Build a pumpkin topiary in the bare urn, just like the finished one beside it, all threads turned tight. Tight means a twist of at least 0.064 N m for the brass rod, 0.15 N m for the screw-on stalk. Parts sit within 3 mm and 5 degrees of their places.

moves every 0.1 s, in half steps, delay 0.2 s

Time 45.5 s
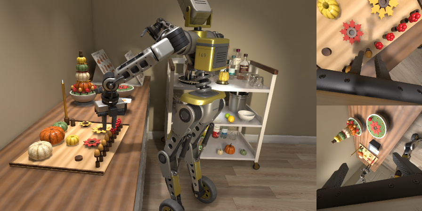C520 R477534687456565438565571528110e562525691 L450609467490598517585500553028e516516469

hold
L499510502
L500524504e484498500
L500536504e475500499
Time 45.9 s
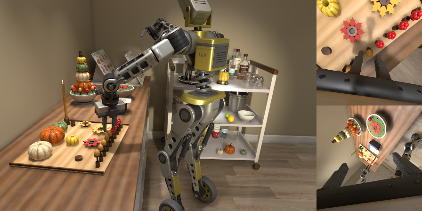C520 R477534687456565438565571528110e562525691 L450610467490598517585500553028e515517469

L501540503e478512499
L501536503
L500524500
L500512500
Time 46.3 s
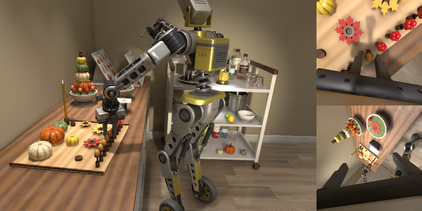C520 R477535687456565438565571528110e562525691 L451618468490598517585500553028e511518469

hold
hold
L500498500500500500489
hold
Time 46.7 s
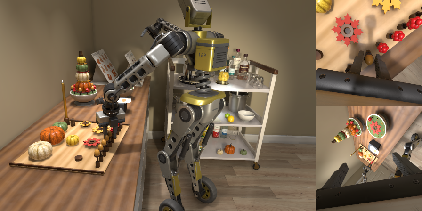C520 R477534687456565438565571528110e562525691 L451620468490598517585500553028e511519469

L500500500
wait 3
L500484500
L500464500
L500438500
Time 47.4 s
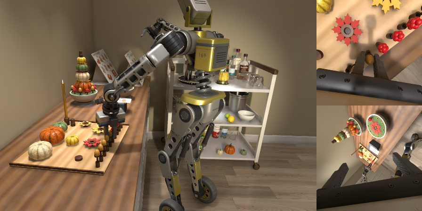C520 R477534687456565438565571528110e562525691 L450619468490598517585500553021e511519469

L496418507
L483420537500502500500
L469436565500506500500
L458454584500508500500
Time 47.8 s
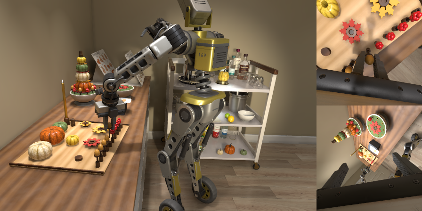C520 R477534687456565438565571528110e562525691 L450604469490598516585500553021e515509470

L453466593501506498500
L452476595501504498500
L452482597502504501500
L452484597502504501500
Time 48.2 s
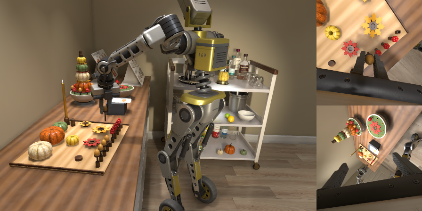C520 R477534687456565438565571528110e562525691 L440595488491598516587500549021e505504472

L451484596502504501500
L452486597500506500500
L454490598500506500500
L457490598500506500500
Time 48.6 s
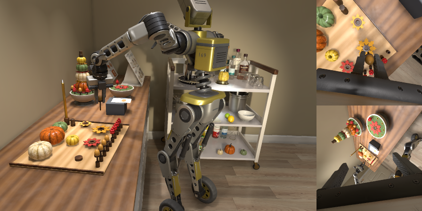C520 R477534687456565438565571528110e562525691 L430591510491598517589500546021e491504474

L460490600502506501500
L464494602502506501500
L467496604499506502500
L471496606499506502500
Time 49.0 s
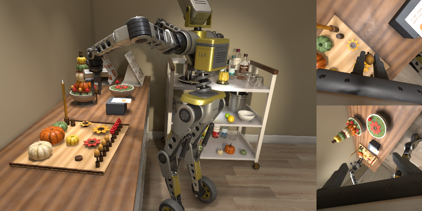C520 R477534687456565438565571528110e562525691 L421589532492598518591499542021e475511480

L475496606500506500500
L480498606502506501500
L484500607502504501500
L488502607500504500500
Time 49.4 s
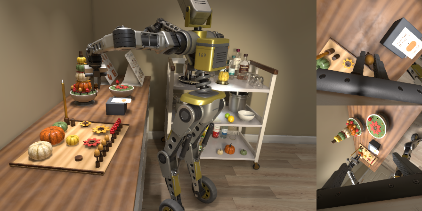C520 R477534687456565438565571528110e562525691 L415588555493598518593500538021e459522491

L492504609500506500500
L496504609502506501500e452540583
L502506608502506501500e459528582
L506506608500506500500
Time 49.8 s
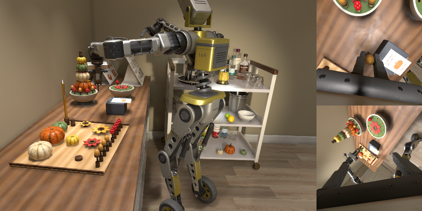C520 R477534687456565438565571528110e562525691 L412589579494598518594499534021e448533507

L508510609500506500500
L511510608502506501500
L512510607
L514512608499502502500
